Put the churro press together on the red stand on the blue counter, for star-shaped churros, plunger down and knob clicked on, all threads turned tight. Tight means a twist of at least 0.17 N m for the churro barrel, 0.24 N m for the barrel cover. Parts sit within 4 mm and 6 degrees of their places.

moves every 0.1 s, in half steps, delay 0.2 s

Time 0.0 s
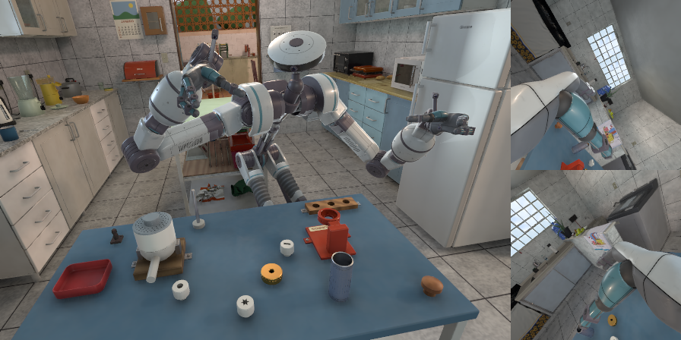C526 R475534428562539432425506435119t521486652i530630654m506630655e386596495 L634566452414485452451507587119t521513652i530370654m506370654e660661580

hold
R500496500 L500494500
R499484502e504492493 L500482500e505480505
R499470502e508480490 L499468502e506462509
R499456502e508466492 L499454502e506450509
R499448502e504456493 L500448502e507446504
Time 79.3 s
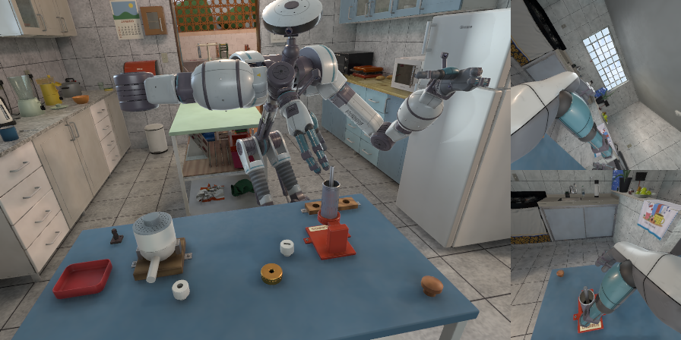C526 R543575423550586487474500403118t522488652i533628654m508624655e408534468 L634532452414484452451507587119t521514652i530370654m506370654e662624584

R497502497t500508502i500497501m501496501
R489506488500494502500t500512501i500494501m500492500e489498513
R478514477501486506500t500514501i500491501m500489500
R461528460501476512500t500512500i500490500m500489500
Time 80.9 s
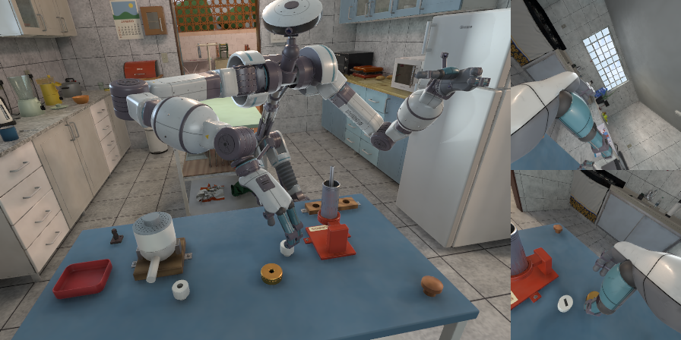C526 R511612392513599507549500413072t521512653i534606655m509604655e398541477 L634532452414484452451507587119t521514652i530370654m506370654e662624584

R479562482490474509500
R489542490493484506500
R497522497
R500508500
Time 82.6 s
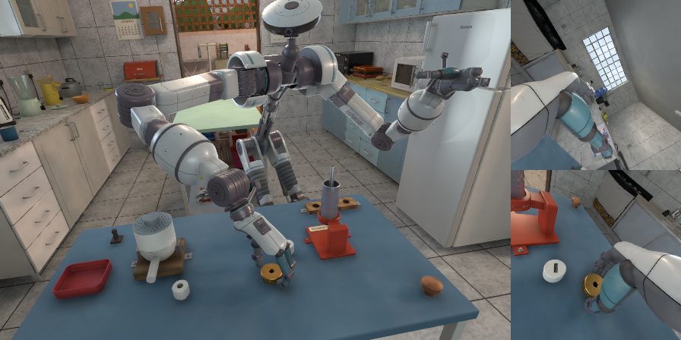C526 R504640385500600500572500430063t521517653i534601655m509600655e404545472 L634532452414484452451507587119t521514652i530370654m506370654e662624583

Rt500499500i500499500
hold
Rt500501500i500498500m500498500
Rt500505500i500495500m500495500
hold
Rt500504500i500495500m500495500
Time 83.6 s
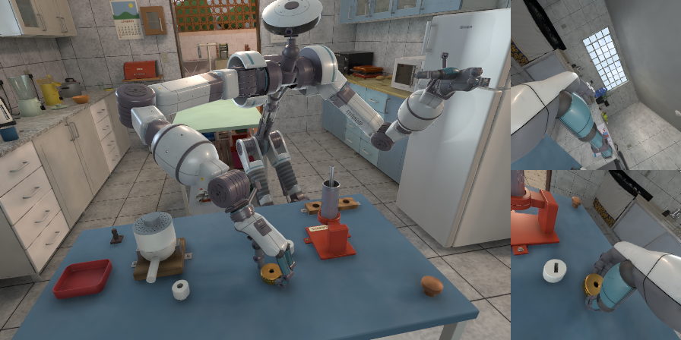C526 R504641385500600500572500430051t521521653i534593655m509593655e404546471 L634532452414484452451507587119t521514652i530370654m506370654e662624583

Rt502526495i499491498m499489497
Rt502526494i499489498m499488496
R500498500500498500500t502526494i499486498m500486496
R500486500500496500500
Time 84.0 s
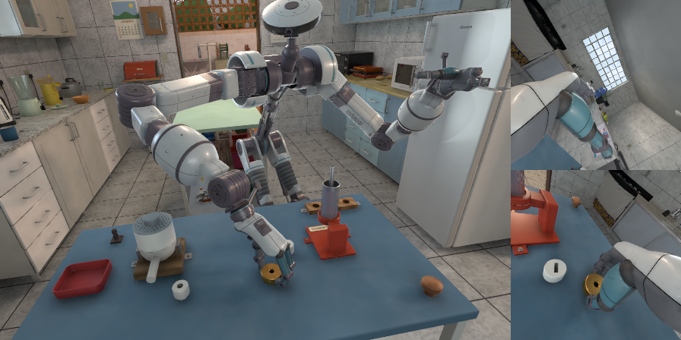C526 R504641385500600500572500430049t522523653i534592654m509593655e404546471 L634532452414484452451507587119t521514652i530370654m506370654e662624583

R500470500500492500500
R502442501500482500500
R505420503500472500500
R507404504500458500500e497480503
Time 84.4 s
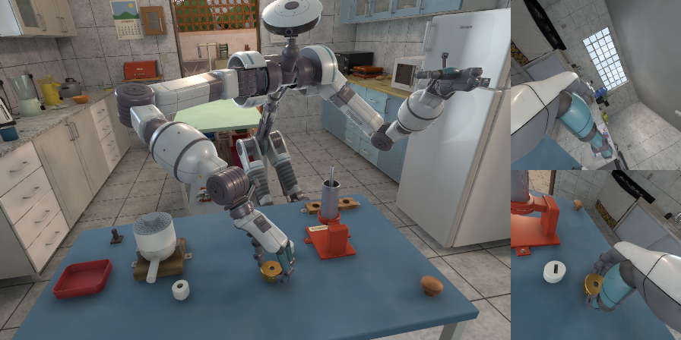C526 R504637385500600500575500433048t522524653i534592655m509592654e403545472 L634532452414484452451507587119t521514652i530370654m506370654e662624583

R510400508500448500500e503480497
R515398509502444500500e512480489
R518402514502442500500
R525402517502442500500
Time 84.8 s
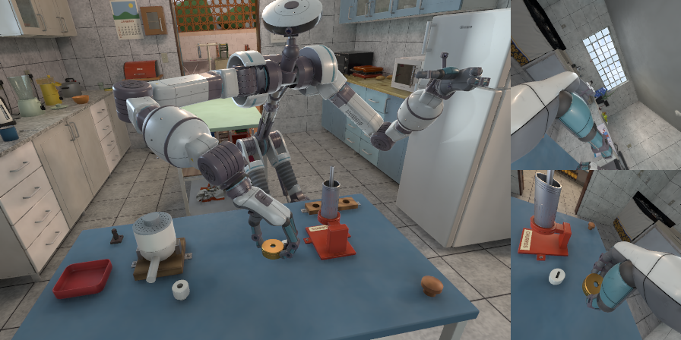C526 R506617386500600499591500459048t522524653i534592655m509592654e402542473 L634532452414484452451507587119t521514652i530370654m506370654e662624583

R530404521502442500500
R538408528502442500500
R543412533502442501500e548474461
R550418537502442501500e554468460
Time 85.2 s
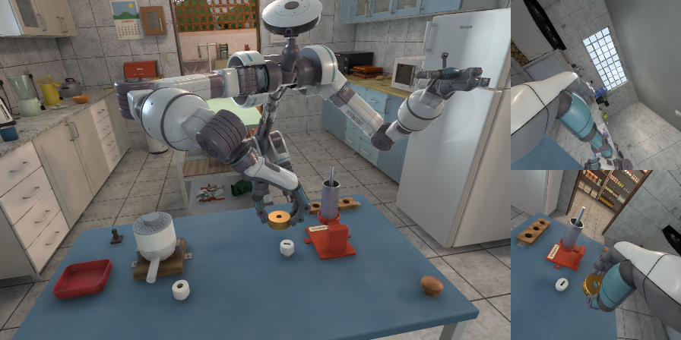C526 R511598390500600499600500499048t522524653i534592655m509592654e407539469 L634532452414484452451507587119t521514652i530370654m506370654e662624583

R556424542502442501500
R561436547502442501500
R566444552500440502500
R571454555500440500500e572478458
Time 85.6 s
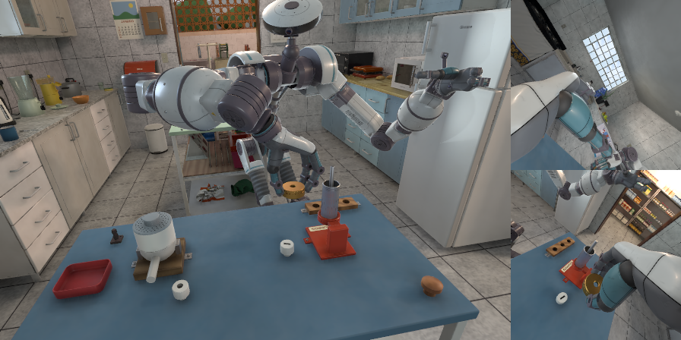C526 R521582398500600500592500540048t522524653i534592655m509592654e416534461 L634532452414484452451507587119t521514652i530370654m506370654e662624583

R574464558502442500500e575478461
R576478560502442501500e579482462
R576492559502444501500e582490463
R569504553500450502500e575496469
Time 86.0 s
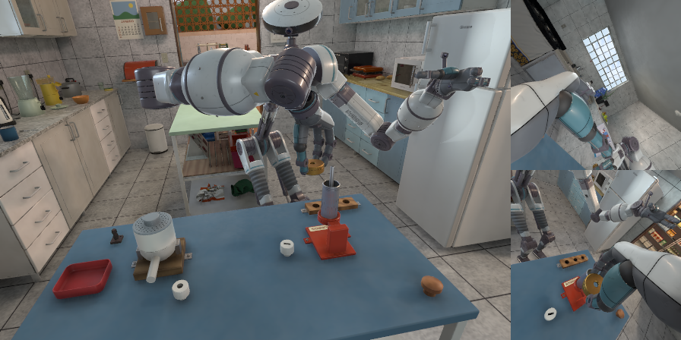C526 R536573410501600500568500574048t522524653i534592655m509592654e430530454 L634532452414484452451507587119t521514652i530370654m506370654e662624583

R556514544500460502500e560500477
R536516530502472500500
R518514516502484500500
R506506507
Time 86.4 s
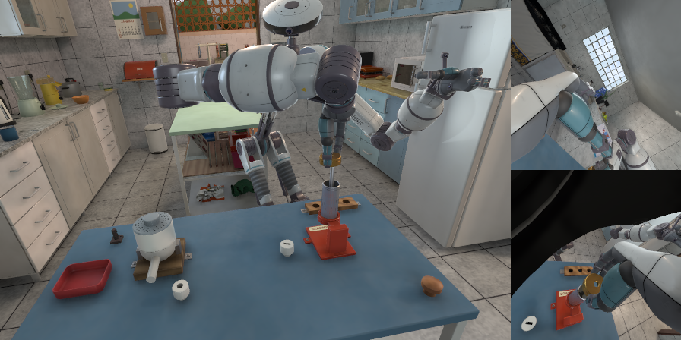C526 R549574420500600499540501592048t522524653i534592655m509592654e445528447 L634532452414484452451507587119t521514652i530370654m506370654e662624584

hold
R500500500
hold
hold
hold
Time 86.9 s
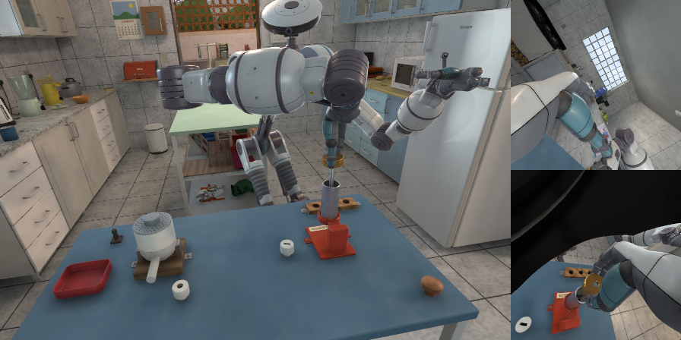C526 R550576422500600500536500593048t522524653i534592655m509592654e448529446 L634532452414484452451507587119t521514652i530370654m506370654e662624584

R502504500501500504500
R501510498502500508500
R503518497502500508500
R503522497501500506500
R500526500
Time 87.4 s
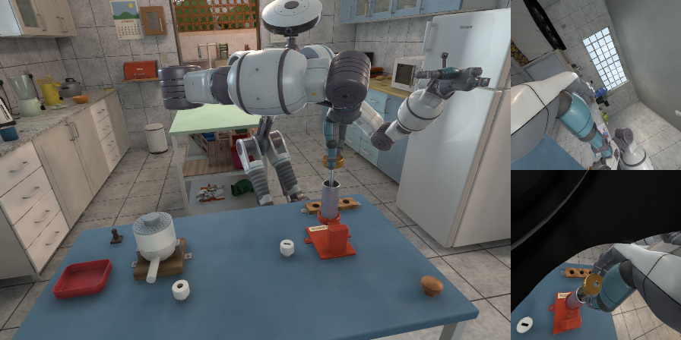C526 R550577421498600501536500593048t522524653i534592655m509592654e450529445 L633532452414484452451507587119t521514652i530370654m506370654e662624584

R498528500
R498534500e501508498
R500538500e503508497
R502538500e503512497
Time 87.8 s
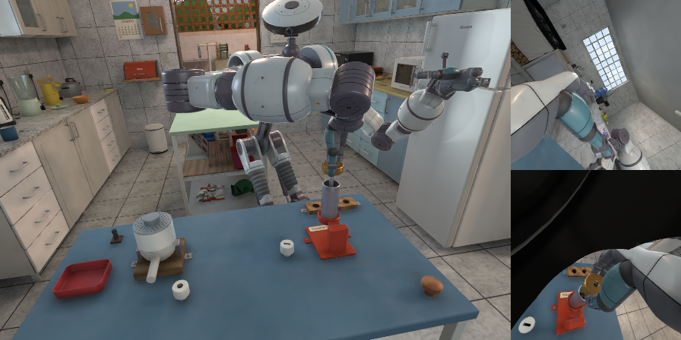C526 R551581421495600502536500593048t522524653i534592655m509592654e451532445 L634532452414484452451507587119t521514652i530370654m506370654e662624584

R502530500e498510500
R500528502
R498522500
R498518500
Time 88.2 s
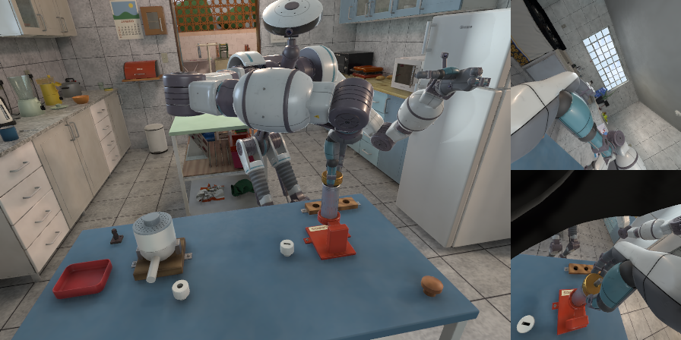C526 R551590421495600502536500593048t522524653i534592655m509592654e451534445 L634532452414484452451507587119t521514652i530370654m506370654e662624583

R500510500
hold
R500504500
hold
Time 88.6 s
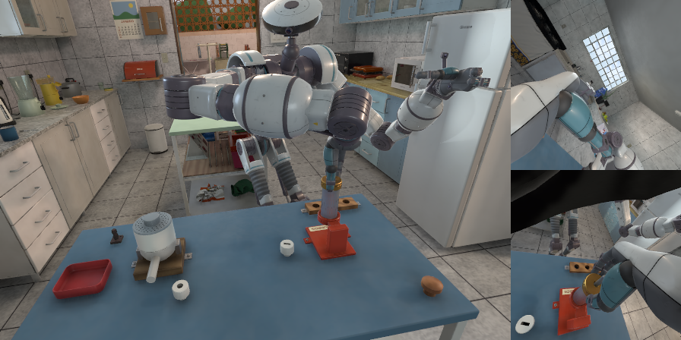C526 R551593421495600502536500593048t522524653i534592655m509592654e451535445 L634532452414484452451507587119t521514652i530370654m506370654e662623584

hold
R500504500500526500500t503536490i497482495m499483495
R500504500500554500500t503538489i497481495m499482495e449500517
R498504499500582500500i497481495m499482495
R498504499500600500500t503539489e403494540
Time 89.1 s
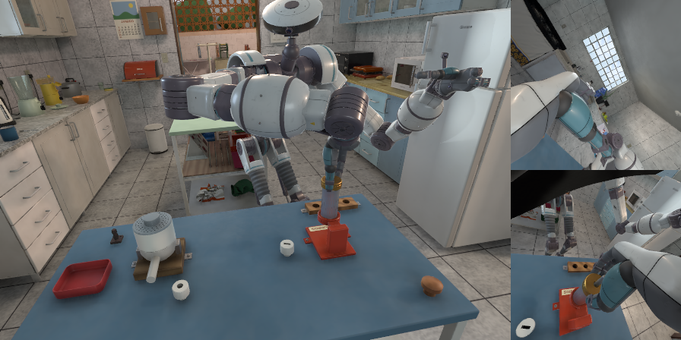C526 R551593421495600502546501589047t522524653i534591654m509592654e449535445 L634532452414484452451507587119t521514652i530370654m506370654e662624584

R498504499501606498500
R498504499500604498500e407492548
R498504499500594498500
R500504500499582496500e439482536
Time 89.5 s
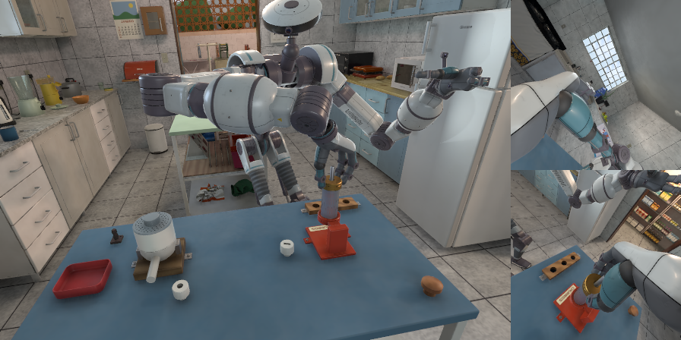C526 R550593421496600505592501539047t522524653i534591654m509592654e432534452 L634532452414484452451507587119t521514652i530370654m506370654e662623584

R500504498499576496500
R498504500500572498500
R498504500500570498500
R500506500498570499500
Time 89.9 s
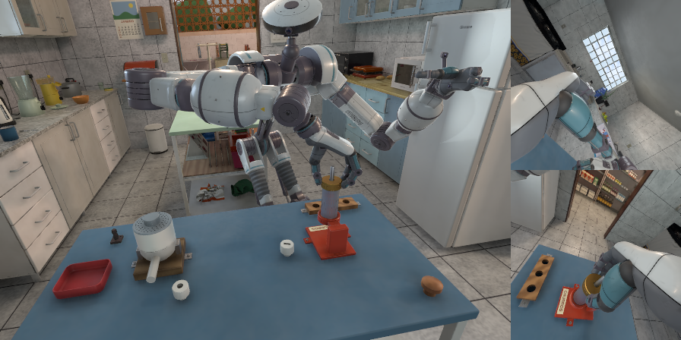C526 R550593421500600506598501482047t522524653i534591654m509592654e420531460 L633532452414484452451507587119t521514652i530370654m506370654e662624584

R498504500498570500500
R498506500500572500500
R500506500500574500500
R498506500498578500500
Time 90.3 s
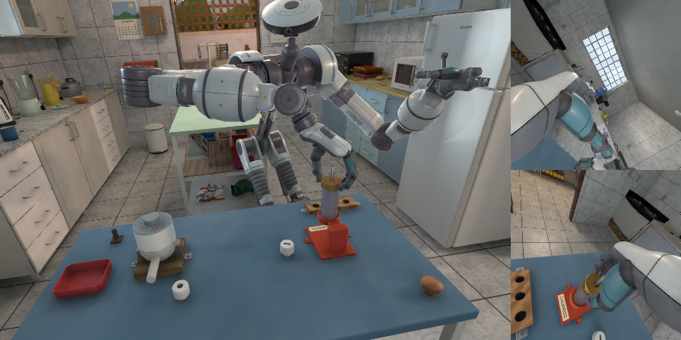C526 R550593421503600505578501437047t521524653i534591654m509592655e416529462 L634532452414484452451507587119t521514652i530370654m506370654e662624584

R498506500499584502500e548488470
R500506500499592502500
R500506500499602502500e595472452
R500506500499608502500
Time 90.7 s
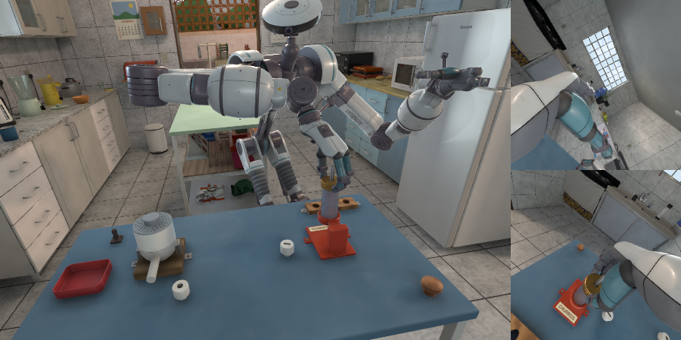C526 R550593421506600503531501405047t522524653i534591654m509592655e422528459 L634532452414484452451507587119t521514652i530370654m506370654e662623584

R500506500499610504500e621482450
R500504500499610506500e627486454
R500506502501610506500e630450468
R500506502501612504500e628412485
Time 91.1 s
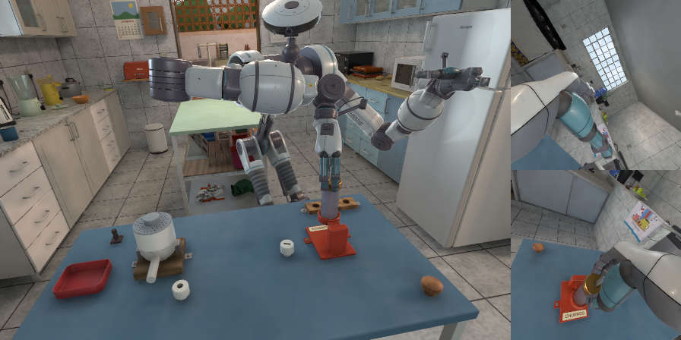C526 R550594421507600498457501410047t522524653i534591654m509592655e441524449 L634532452414484452451507587119t521514652i530370654m506370654e662624584

R500504500501612504500e624394501
R500504500501600506500e597428503
R500502500501566506500e565460503
R500504502501534504500e545462507
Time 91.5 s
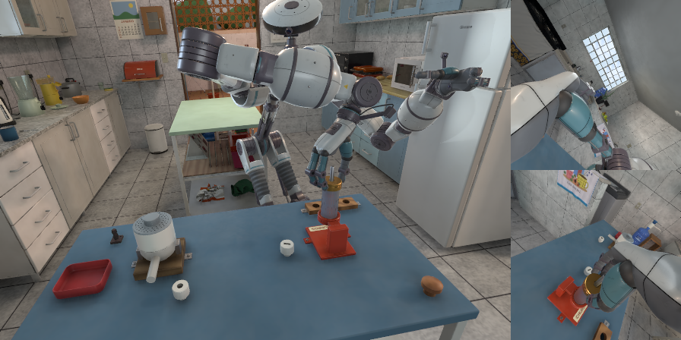C526 R551594421504600494406502467047t521524653i534591654m509592655e465510446 L634532452414484452451507587119t521514652i530370654m506370654e662624584

R504508507502516501500e563408530
R500504502502514501500e588364555
R498502499500516502500e581384554
R498502499500518502500e559432537
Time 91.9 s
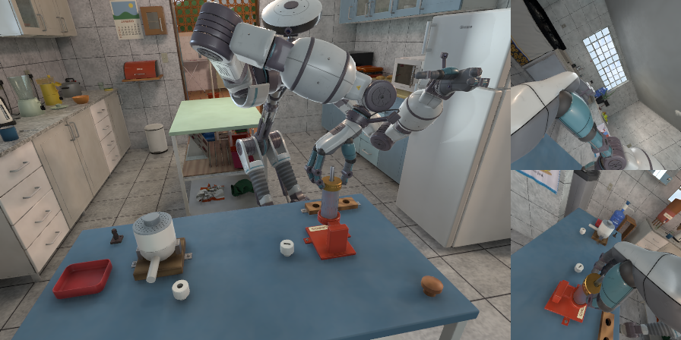C526 R551594422502600494401501490047t522524653i534592654m509592655e477497448 L633532451413484452451507587119t521513652i530370654m506370654e662624584

R498502499500516502500e545460524
R498502499500516502500e545466522
R498502499500512502500e535476518
hold
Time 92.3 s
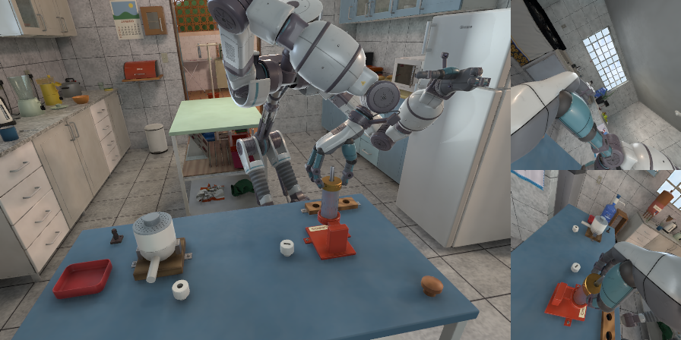C526 R551594421501600494400501502047t521524653i534591654m509592655e490480457 L634532452414484452451507587119t521514652i530370654m506370654e662624584

hold
hold
Rt503536490
Rt501518497i499491499m500491498
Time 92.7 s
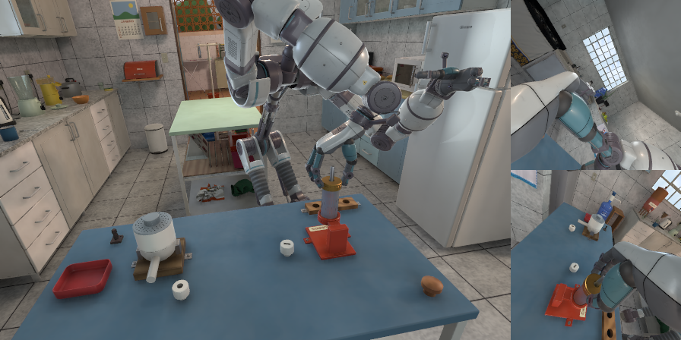C526 R551594421500600494400501506047t521524653i534591654m509592655e493477459 L634532452414484452451507587119t521514652i530370654m506370654e662624584

R498500499t500501500i500501500m500500501
R498498499t500499500m500501500
Ri500501500
R500498500t500501500i500501500m500501499
R500498500t501500500i500502500m500502500
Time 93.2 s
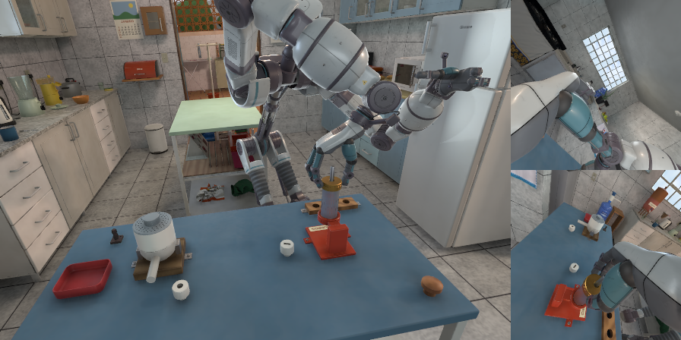C526 R550594421500600494400501506051t521521653i534592654m509593656e493476459 L634532452414484452451507587119t521514652i530370654m506370654e662624584

R500496500t501496500i500505500m500506500
R498496500500496500500t501494499i500507500m500507499
R498498500500474500500m500504499e466518486
R498502500500446500500t500498500i500502500e429542470
